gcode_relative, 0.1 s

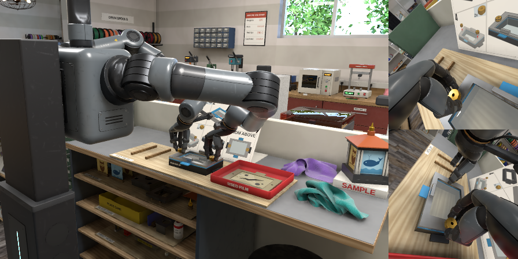R 510 -143 68, -1 1 -100, 28 96 1, 19, tips 17 30 124, 25 66 125, 6 63 124, -13 42 57. L 501 16 68, 1 0 -100, -36 -93 -1, 20, tips 16 -28 123, 25 -65 124, 6 -64 124, -14 -43 56. Base. Camera -472 -839 473, 75 61 -24, 63 -77 2

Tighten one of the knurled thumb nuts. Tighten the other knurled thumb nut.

T1 G91 G1 X0.0 Y0.0 Z0.0 A0.0 B0.0 C4.6 S20.2
T1 M100 (index) 0.0 1.6 0.2
T1 M100 (middle) 0.0 1.4 0.1
T2 G91 G1 X0.0 Y0.0 Z0.0 A0.0 B0.0 C4.5 S21.6
T2 M100 (thumb) 0.0 1.4 0.0
T2 M100 (middle) 0.0 -1.2 -0.4
